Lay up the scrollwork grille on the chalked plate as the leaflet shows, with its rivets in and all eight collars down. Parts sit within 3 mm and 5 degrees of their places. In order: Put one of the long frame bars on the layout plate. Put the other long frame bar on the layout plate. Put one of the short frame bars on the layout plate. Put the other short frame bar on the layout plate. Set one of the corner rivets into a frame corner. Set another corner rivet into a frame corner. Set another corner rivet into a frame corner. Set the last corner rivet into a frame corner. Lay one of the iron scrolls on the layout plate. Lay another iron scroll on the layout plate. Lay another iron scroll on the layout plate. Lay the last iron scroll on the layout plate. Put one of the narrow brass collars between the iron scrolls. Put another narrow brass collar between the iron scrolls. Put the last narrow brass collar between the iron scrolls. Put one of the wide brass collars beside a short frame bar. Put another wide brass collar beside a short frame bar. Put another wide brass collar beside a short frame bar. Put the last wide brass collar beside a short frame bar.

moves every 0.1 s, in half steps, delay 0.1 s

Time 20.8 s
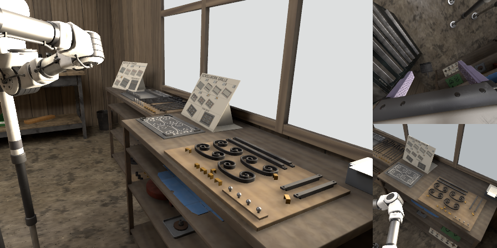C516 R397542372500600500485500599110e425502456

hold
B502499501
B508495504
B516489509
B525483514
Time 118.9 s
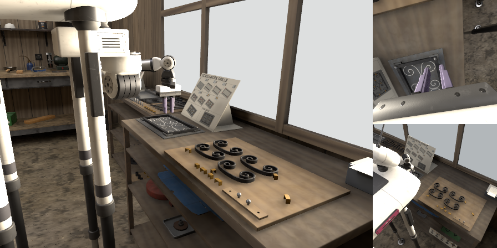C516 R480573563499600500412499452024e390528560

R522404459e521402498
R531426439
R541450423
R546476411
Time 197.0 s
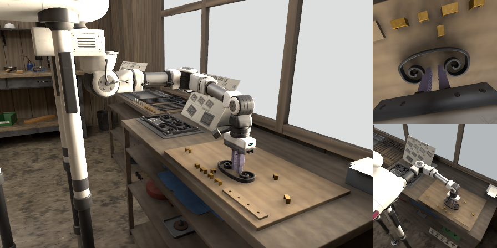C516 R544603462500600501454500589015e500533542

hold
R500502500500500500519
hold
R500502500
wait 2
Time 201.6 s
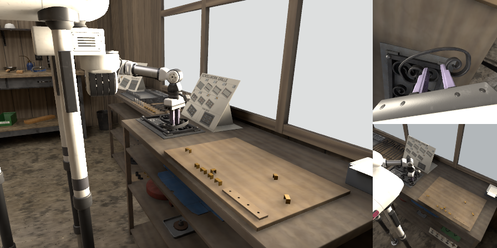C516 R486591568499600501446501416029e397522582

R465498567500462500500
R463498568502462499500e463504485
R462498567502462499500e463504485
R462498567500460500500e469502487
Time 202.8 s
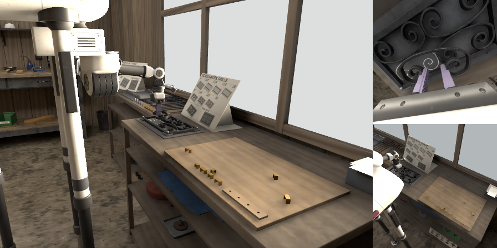C516 R463591611499600500528500404029e380523575

R469522554503472501500
R476528541503484501500
R487526523500494500500
R496518509500498500500
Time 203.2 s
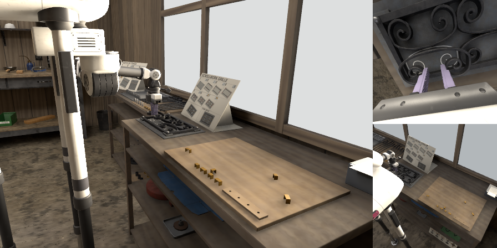C516 R457596623499600500547501412029e380526575

R501510502
R502504499
hold
hold
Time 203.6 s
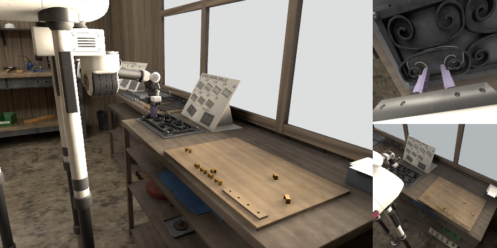C516 R456599624498600500548501412029e380527576

hold
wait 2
R498500501499500507500
R496502500497500513500
R497506499498500510500
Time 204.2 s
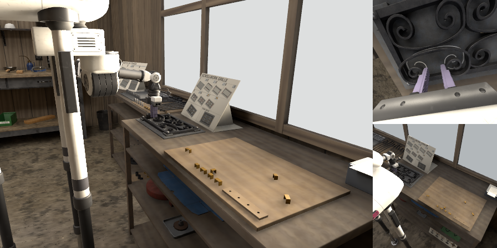C516 R456599624495600500548502412029e381527576

R499510498
R502506499
R505502497
R504500498501500497500
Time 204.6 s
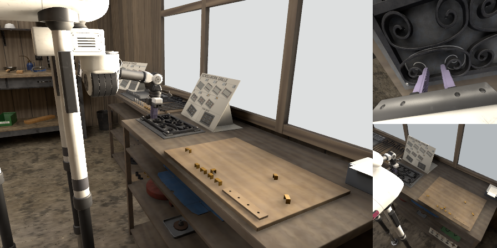C516 R456601624492600499548503412029e383527577

R502502499501500493500
R500504500503500492500
R500506500503500492500
R498510501
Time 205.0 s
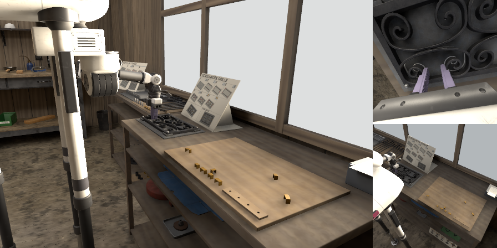C516 R456602623496600501548502412029e382528576

R498512501
R498510501499500498500
R500506500
hold
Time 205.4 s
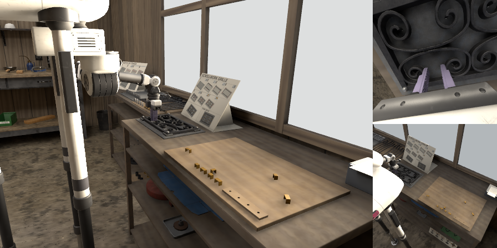C516 R456604624498600500548501412029e381530576

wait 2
R500498500500500500490
R500498500500500500490
R500498500500500500490
R500498500500500500495
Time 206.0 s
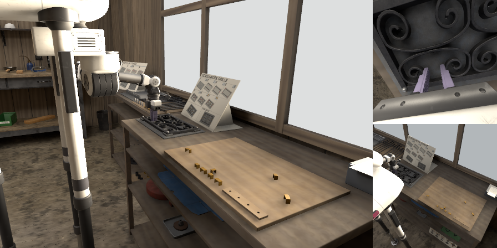C516 R456604624499600500548501412020e380530576

R500500500
hold
hold
hold
hold
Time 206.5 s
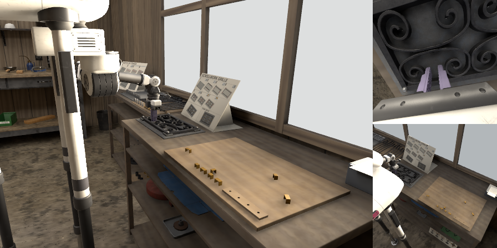C516 R456604624499600500548501412015e380530576

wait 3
R500490500500500500511
R500476500
R502460495
R505452484
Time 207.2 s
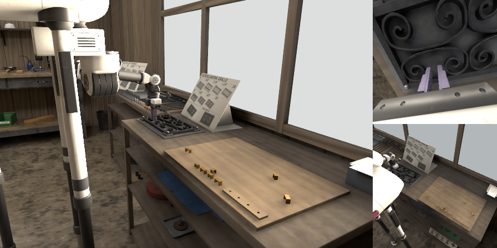C516 R456601623499600500548501412022e380529576

R516458456
R526472428
R533486407e490492494
R536494396
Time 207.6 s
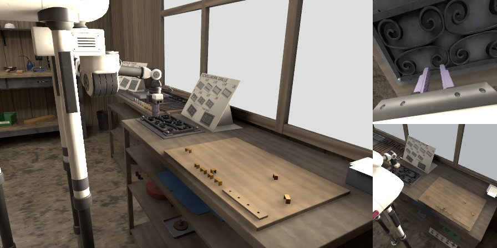C516 R460593613499600501548501412026e379523575

R539498392499500498500
R538500390
R538500390
R539500392
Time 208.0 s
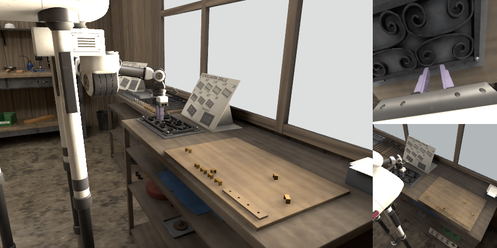C516 R468593590499600501548501412026e379522574

R539500392
R538500390
R538500390e552506523
R537500393
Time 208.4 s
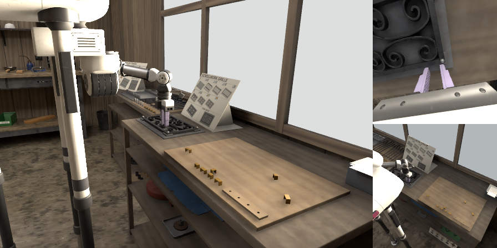C516 R476593567499600502548502412026e385521578

R537500393
R538500390
R538500390497502499500
R537500393
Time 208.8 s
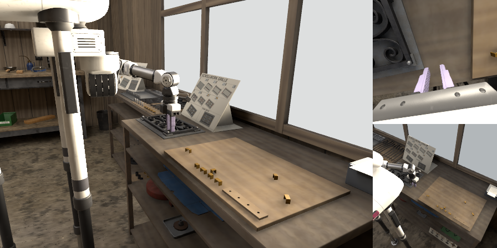C516 R484593544500600502548502412026e401521583

R537500393
R537500393e629510501
R536502391e632514495
R537502393
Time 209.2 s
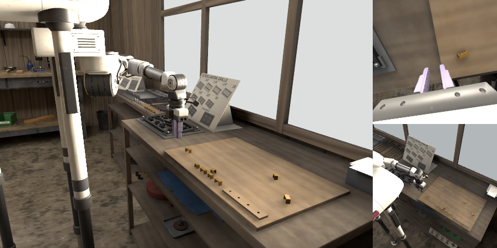C516 R492593522500600501547501412026e425522586

R537500393
R537500393
R537500393
R538500395500500500500
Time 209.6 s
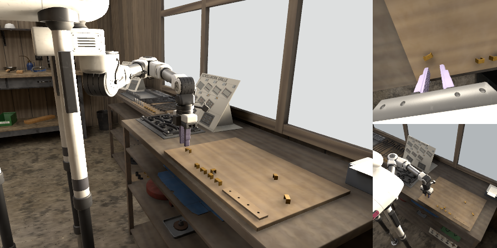C516 R500593499500600501547501412026e454524580

R535500399
R533502407
R528502423
R523504439
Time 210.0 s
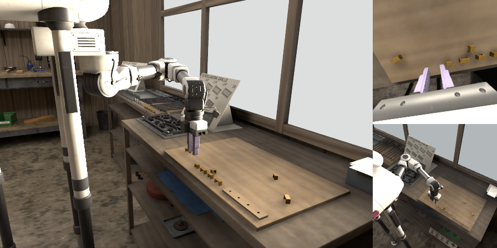C516 R507594478500600501547501412026e479524566

R514506461
R506508481
R502506495
hold
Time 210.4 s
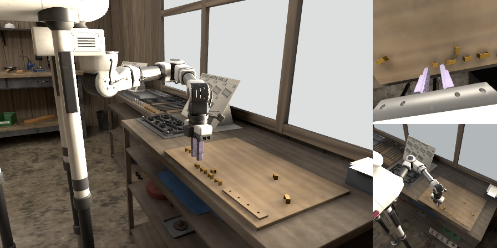C516 R510595471501600501547501412026e487525558

R501502502
hold
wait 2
R500512500
R502524499500502500500
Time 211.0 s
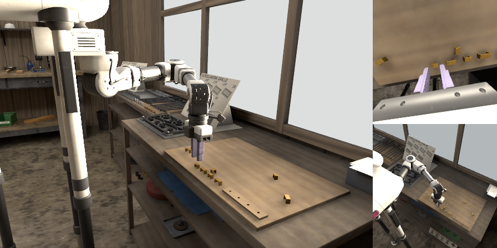C516 R510595471501600501547500412026e487526559

R502522499
R500514500
R500510500
R500510500
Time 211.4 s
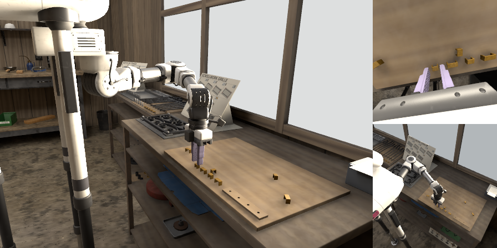C516 R510599471501600501546501411026e488528558

R500508500
R500506500
hold
hold
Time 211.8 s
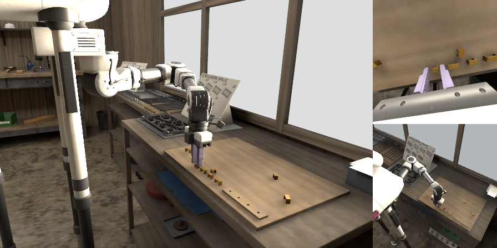C516 R510601471501600501546500411026e488529558

hold
R500500500500500500474
hold
hold
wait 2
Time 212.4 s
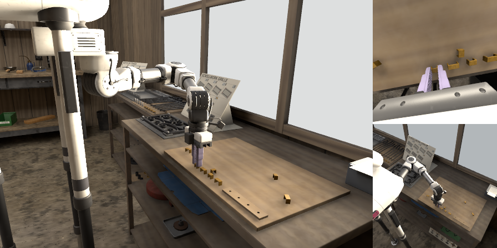C516 R510601471501600501546500411016e488529558

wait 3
R500490500
R500478500
R498462505
R494452514e483482515
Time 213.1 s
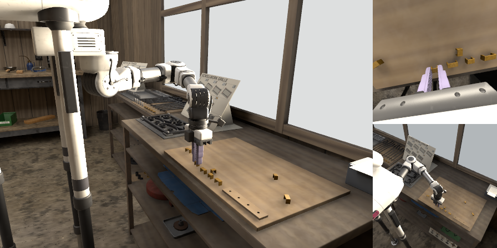C516 R510598471501600501546500411016e488528558

R484456544
R477468573
R472482595
R469492601
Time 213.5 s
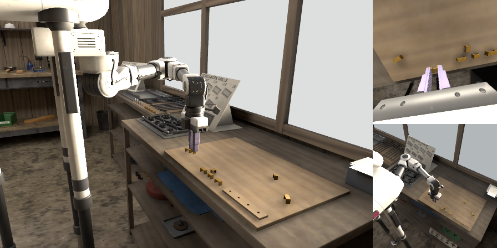C516 R506590482501600501546500411016e479523566

R466498605
R467500607
R467500607e372504548
R469500606
